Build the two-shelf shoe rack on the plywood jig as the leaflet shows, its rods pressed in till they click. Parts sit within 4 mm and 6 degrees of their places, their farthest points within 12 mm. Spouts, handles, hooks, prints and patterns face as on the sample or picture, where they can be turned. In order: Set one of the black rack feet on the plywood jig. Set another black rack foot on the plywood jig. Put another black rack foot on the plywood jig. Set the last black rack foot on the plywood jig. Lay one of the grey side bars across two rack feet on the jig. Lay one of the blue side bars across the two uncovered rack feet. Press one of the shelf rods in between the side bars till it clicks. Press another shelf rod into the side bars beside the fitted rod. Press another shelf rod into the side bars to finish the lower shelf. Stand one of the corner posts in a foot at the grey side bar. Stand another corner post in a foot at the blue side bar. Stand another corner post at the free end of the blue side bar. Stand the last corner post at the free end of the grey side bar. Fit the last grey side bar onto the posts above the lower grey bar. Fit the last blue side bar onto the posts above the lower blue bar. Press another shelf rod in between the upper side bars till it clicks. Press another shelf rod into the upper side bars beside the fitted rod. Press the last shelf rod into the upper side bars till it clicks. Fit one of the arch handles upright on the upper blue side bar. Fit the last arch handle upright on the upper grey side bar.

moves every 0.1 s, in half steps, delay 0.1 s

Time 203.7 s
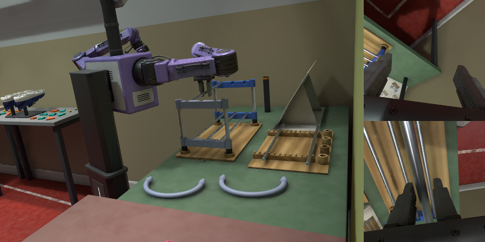C515 R522577641502600501410501545029e540530559 L447543734538592506486500599094e347520729

R515440490
R534448476499500498522
R564460457
R591470442499500498500
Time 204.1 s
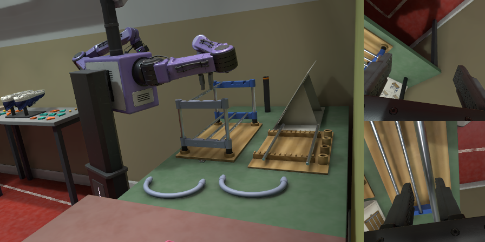C515 R525569638502600501410502545049e539527557 L447543734538592506486500599094e347520729

R612484431499500498500e475516433
R619500427
R622524432
R621544438
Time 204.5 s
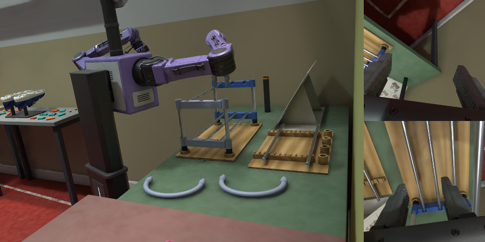C515 R543566627503600501410503544051e535528547 L447543734538592506486500599094e347521729

R617562445
R613576450
R610584453498500499500
R610586455
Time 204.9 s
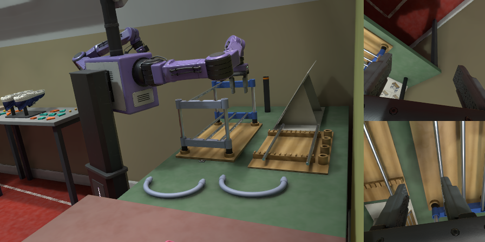C515 R563576618503600500410502544051e532531540 L447543734538592506486500599094e347521729

R610588455500500500500
R609588457500500500500
R609586457499500502500e512522524
R607580459e516522533
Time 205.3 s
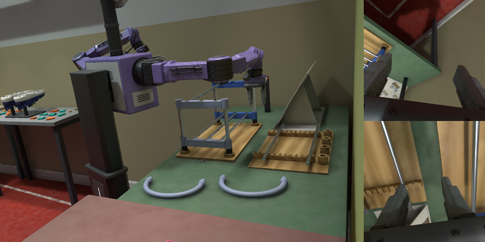C515 R581591611501600500410501544051e532534541 L447543734538592506486500599094e347521729

R594570461e516526533
R577554469500500500500e516518533
R547536480
R523518492
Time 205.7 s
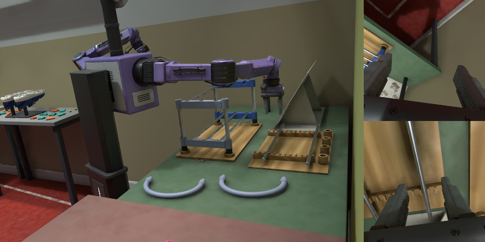C515 R597602604500600500410500544051e536538548 L448543734538592506486500599094e347521729

R506506500501500498500
hold
hold
hold
